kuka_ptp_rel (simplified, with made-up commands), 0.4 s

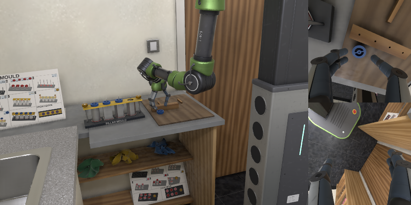R joints -37 -42 129 -4 -109 -2, 179 -160 904, 26 16 -95, 72 62 30, 126, tips 0 -75 146, 12 74 147, -12 74 147. L joints 30 2 97 40 -102 89, 446 355 918, 0 0 -100, 38 -93 0, 54, tips 0 36 145, 12 -36 146, -12 -35 147. Torso joints 757. Base. Camera -814 583 1384, 93 -14 -33, -17 -98 -6

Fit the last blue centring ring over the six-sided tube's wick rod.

L: PTP_REL {A1 0.24, A2 0.32, A3 -3.05, A4 0.04, A5 1.66, A6 -1.80}
L: GRIP(47.5)
L: SET_thumb({thumb_x 0.0, thumb_y -4.8, thumb_z 0.0})
L: SET_index({index_x 0.0, index_y 3.6, index_z 0.0})
L: SET_middle({middle_x 0.0, middle_y 4.1, middle_z -0.5})
